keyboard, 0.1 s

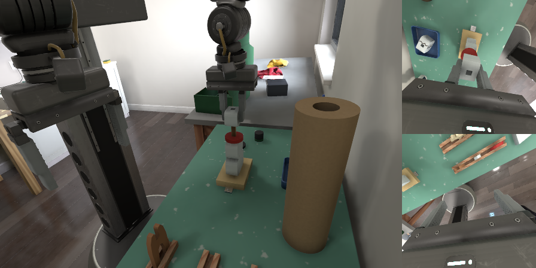R -186 170 276, 0 100 0, -58 0 -82, 110. L 57 233 512, 0 100 0, -93 0 38, 32. Base. Camera 422, -5 48 88, 99 10 0

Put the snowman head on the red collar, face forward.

L> f10 x32
